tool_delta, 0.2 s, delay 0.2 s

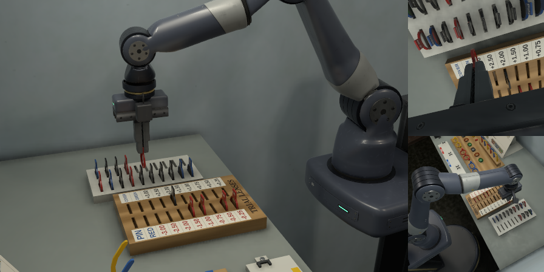R -135 480 1003, 0 100 0, 95 0 32, 2. Camera 609, 0 41 91, 100 0 0

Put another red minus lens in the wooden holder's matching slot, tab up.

R410498501500500500498
